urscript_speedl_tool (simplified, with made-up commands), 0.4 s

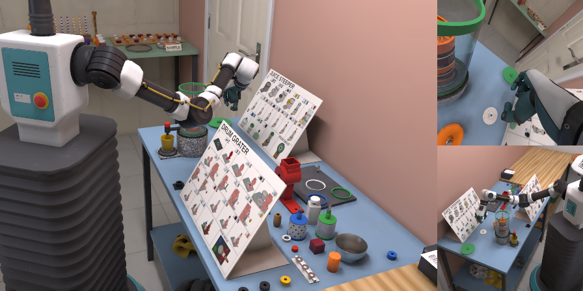R 71 662 1652, 0 100 -1, -39 0 92, 19, tips 16 23 106, 17 69 107, 6 44 74, -10 40 66, -21 39 59. Base. Camera 822, 2 45 89, 100 -4 0

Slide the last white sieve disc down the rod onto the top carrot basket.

speedl(in_tool([-0.056, -0.049, 0.208, -0.02, 0.01, 0.21]), a=5)
rq_move(217)
set_thumb([0.000, 0.005, 0.000])
set_index([0.002, -0.003, 0.001])
set_middle([0.000, -0.003, 0.000])
set_ring([-0.002, -0.001, -0.001])
set_little([-0.001, 0.002, 0.002])
set_base([0.000, 0.000, 0.000])
